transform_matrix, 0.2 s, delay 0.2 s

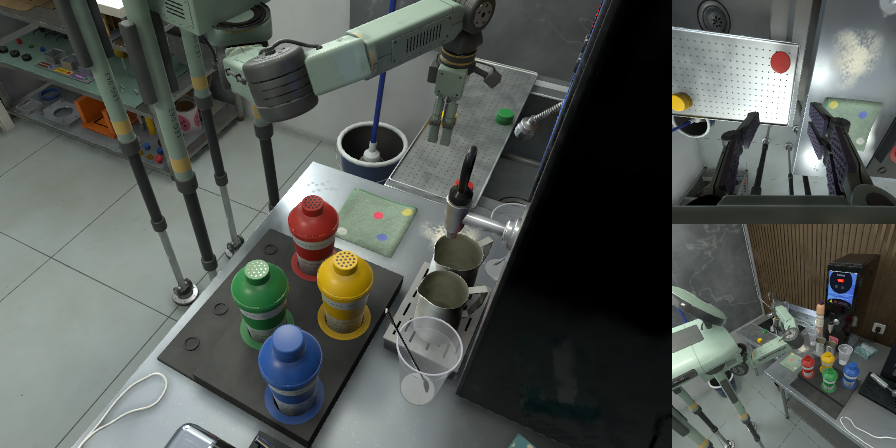R 633 158 956, -1 -1 -100, 28 -96 1, 63. Base. Camera 980 -653 1578, -42 54 -73, 79 61 0
matrix: 0.959 0.283 -0.006 0.633 0.283 -0.959 -0.007 0.158 -0.007 0.005 -1.000 0.956; gripper: 0.063
base: 0.000 0.000 0.000

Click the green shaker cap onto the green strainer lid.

matrix: 0.987 0.163 0.001 0.638 0.163 -0.987 -0.002 0.271 0.001 0.003 -1.000 0.937
